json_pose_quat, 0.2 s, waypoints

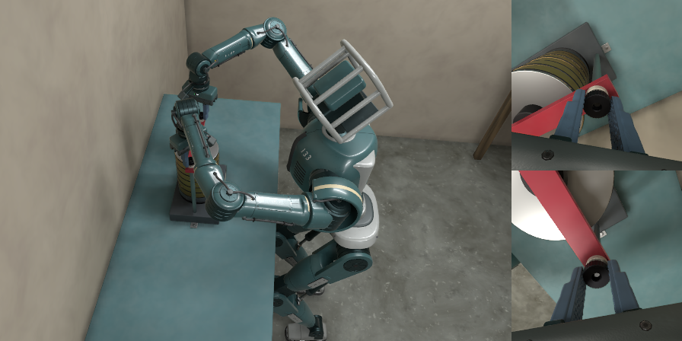R 477 -190 312, 0 0 -100, 96 -29 0, 26. L 478 34 311, 0 0 -100, 68 74 0, 27. Base. Camera 265 1007 1353, 0 -67 -74, -100 -6 5
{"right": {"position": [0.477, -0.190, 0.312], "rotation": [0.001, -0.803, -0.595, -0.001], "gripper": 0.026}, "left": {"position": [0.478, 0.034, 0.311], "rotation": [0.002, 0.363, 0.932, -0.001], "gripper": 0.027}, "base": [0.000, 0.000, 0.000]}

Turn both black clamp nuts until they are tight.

{"right": {"position": [0.477, -0.189, 0.312], "rotation": [0.001, -0.803, -0.596, -0.001], "gripper": 0.041}, "left": {"position": [0.478, 0.035, 0.311], "gripper": 0.037}}
